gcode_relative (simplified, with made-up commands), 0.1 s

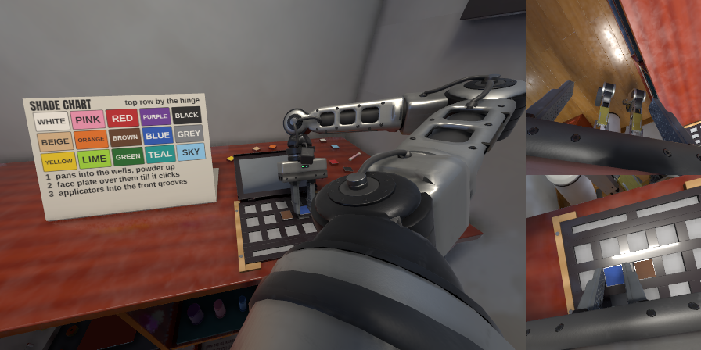R 151 -407 31, -31 35 -89, 76 65 0, 27. L 442 147 253, 0 0 -100, 0 -100 0, 110. Base. Head -60 34. Camera 84 -77 351, 41 -72 -57, -87 -50 0

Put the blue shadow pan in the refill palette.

T1 G91 G1 X0.5 Y0.3 Z-1.1 A0.0 B0.0 C-0.3 S0.0
